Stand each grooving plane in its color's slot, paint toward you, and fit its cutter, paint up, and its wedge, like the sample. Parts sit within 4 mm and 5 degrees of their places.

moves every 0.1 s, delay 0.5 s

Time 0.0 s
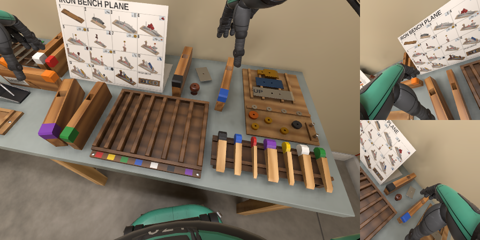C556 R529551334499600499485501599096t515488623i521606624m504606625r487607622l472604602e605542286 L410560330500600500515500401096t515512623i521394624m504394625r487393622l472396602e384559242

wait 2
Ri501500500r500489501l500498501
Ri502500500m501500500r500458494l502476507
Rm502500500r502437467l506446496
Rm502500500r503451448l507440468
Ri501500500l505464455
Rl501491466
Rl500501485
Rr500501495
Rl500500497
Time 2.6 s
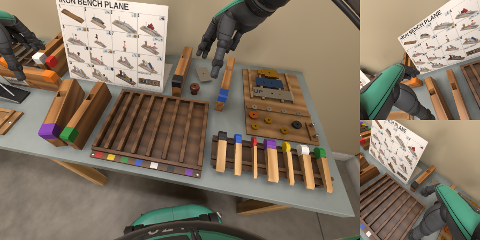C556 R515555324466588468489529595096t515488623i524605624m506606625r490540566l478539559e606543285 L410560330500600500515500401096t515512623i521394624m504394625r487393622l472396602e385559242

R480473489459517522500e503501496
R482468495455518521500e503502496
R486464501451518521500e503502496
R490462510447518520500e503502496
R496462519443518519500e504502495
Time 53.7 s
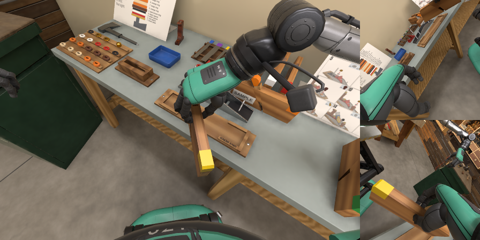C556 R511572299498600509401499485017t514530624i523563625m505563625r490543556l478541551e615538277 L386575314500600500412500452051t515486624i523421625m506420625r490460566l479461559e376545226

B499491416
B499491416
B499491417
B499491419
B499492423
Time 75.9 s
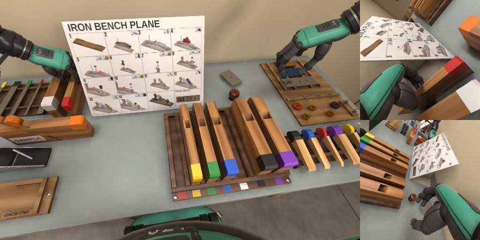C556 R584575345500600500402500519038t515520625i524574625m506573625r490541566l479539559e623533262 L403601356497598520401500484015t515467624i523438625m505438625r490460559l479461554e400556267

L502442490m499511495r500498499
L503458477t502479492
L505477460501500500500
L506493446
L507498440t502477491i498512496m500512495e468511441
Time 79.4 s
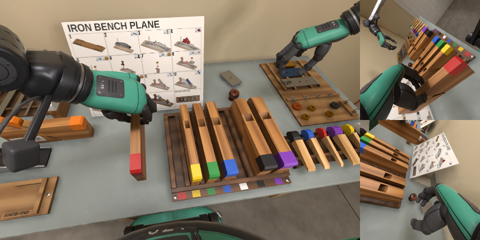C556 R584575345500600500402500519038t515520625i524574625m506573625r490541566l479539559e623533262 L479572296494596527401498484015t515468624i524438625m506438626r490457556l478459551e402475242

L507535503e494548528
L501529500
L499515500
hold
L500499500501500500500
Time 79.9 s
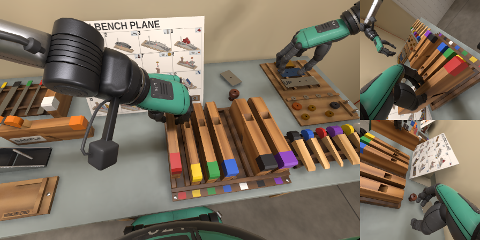C556 R584575345500600500402500519038t515520625i524574625m506573625r490541566l479539559e623533262 L497576297494596527401498485015t515468624i524438625m506438626r490457556l478459551e404488262

L500499500
hold
hold
L500501498501500500500
L501504496502500499500
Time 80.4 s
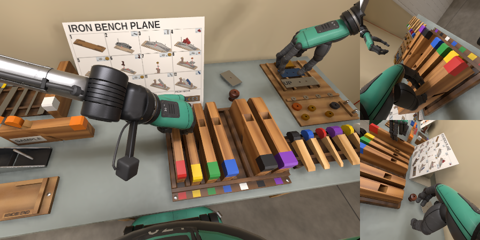C556 R584575345500600500402500519038t515520625i524574625m506573625r490541566l479539559e623533262 L499588298495596528401499485015t515468624i524438625m506438626r490457556l478459551e403503270

L501507495
L500509497
L499511499
L500512500
L500510500
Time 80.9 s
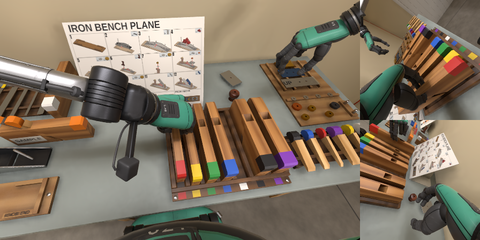C556 R584575345500600500402500519038t515520625i524574625m506573625r490541566l479539559e623533262 L499588298495596529401499485015t515468624i524438625m506438626r490457556l478459551e403503271

L500507499
L500504497
L501502495
L500502497498501499500
L500504501495501499500e499502500
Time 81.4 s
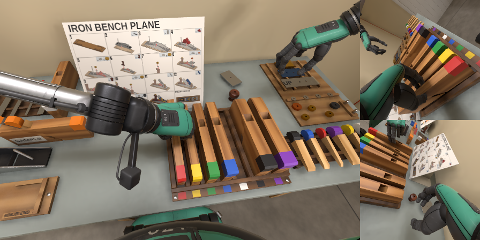C556 R584575345500600500402500519038t515520625i524574625m506573625r490541566l479539559e623533262 L500594297496595530401501484015t515468624i524438625m506438626r490457556l478459551e402509272

Re500501500 L499506505494500499500e501503501
L499506505495500499500e500504501
L499505504496500499500e500504501
hold
Lt502476491
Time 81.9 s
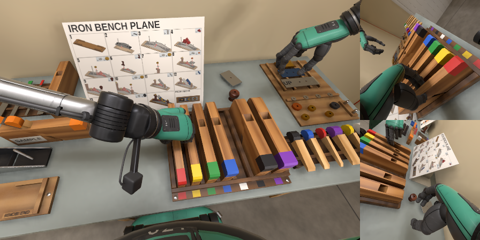C556 R584575345500600500402500519038t515520625i524574625m506573625r490541566l479539559e623533262 L500596296496596529401501485015t515468624i524438625m506438626r490457556l478459551e402511273

hold
hold
L500503502t502483494i498508497m500508497
Lt500495499i499502499m500502499
Lt500501500i500499500m500499500
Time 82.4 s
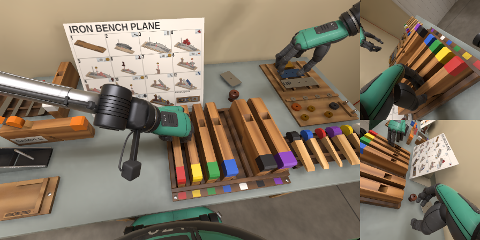C556 R584576345500600500402500519038t515520625i524574625m506573625r490541566l479539559e623533263 L500599298499598522401502485015t515468624i524439625m506439625r490457556l478459551e402513274

Li501498500m500498500
Lt500500499i501497500m500497500
L499503501t500501499i500497500m500495500
Li500497500m500495501
Li500497501m499495502
L500501501i500497501m499495502
L500493501
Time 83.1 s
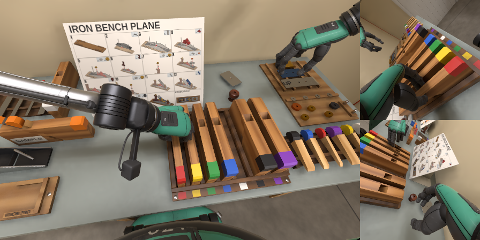C556 R584575345500600500402500519038t515520625i524574625m506573625r490541566l479539559e623533263 L500599298499598522401502485018t515472625i524438625m506439624r490457556l478459551e402513274

L500485501t500503501i500496500m500492502r500501502l500501501
L500479500i500498500m501496501r500503503l500501503
L500476499500500501500t500503500i500497500m501498500r500502506
L500469499t500502500r500500504l501501505e500478490
L500462499m500500499r500500503
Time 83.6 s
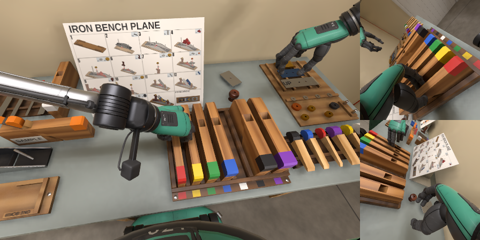C556 R584575345500600500402500519038t515520625i524574625m506573625r490541566l479539559e623533263 L500599298499598522401502485023t515473624i524434626m506436624r490457556l478459551e402513274

L500455500r500500502l500500503
L500452500r500500502l500500502
L501460499r500500502l500500502e494487486
L500472499r500500502e494496491
L500486500
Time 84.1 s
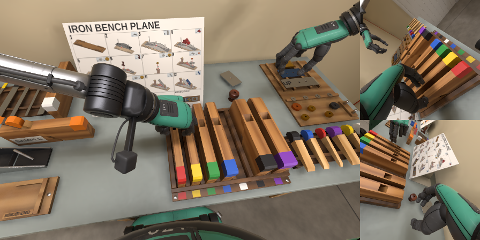C556 R584575345500600500402500519038t515520625i524574625m506573625r490541566l479539559e623533263 L500588298498598522401501485031t515476625i524430626m506430626r490459561l478460555e402504270

Lr500501501
hold
hold
hold
L497499502500499500500
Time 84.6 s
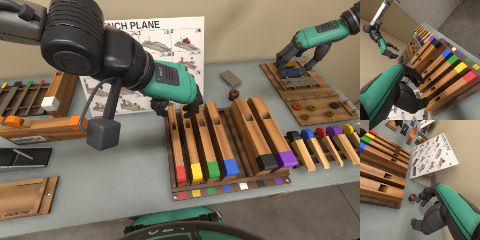C556 R584575345500600500402500519038t515520625i524574625m506573625r490541566l479539559e623533263 L500568297497598522401501485032t515477625i524430626m506430625r490459565l478460559e400494263

L492497509502498500500
L484494518503495501500
L476491527505493502500e492494487
L466487535506491503500e491491482
L456482542507489504500e489491478
L445477546508486504500e485494474
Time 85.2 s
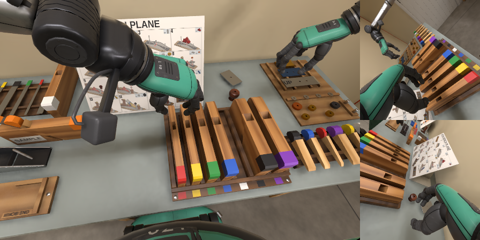C556 R584575345500600500402500519038t515520625i524574625m506573625r490541566l479539559e623533262 L499566298497598522401500485032t515477625i524430626m506430625r490460566l478460559e399494262

L433471547509484504500e483496469
L422466546510483503500e482498465
L411463541510482503500e481501462
L401461534509481502500e481505460
L393461525509480501500e481510458
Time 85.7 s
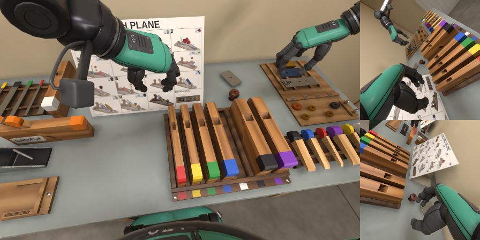C556 R584575345500600500402500519038t515520625i524574625m506573625r490541566l479539559e623533262 L485561313490595529404499472032t515477625i524430626m506430625r490460566l478460559e395492255

L388465515508480499500e481518459
L387470505507481497500e482523460
L388480495506482495500e484528464
L393492487505484494500e486533468
L402506482504487493500e488538474
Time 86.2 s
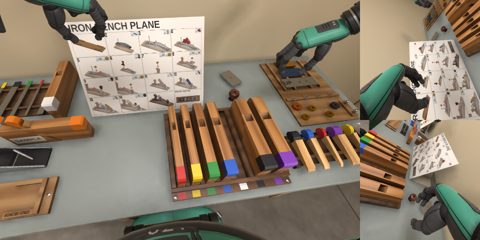C556 R584575345499600500402499519038t515520625i524574625m506573625r490541566l479539559e623533262 L444545335476589539416501445032t515477625i524430626m506430625r490460566l478460559e385493237

L416519481502491492500e490543482
L431531483500495493500e493544490
L448541487498499494500e494543501
Re500498500 L465547493497503496500e498542507
L481550499496507497500e500538513
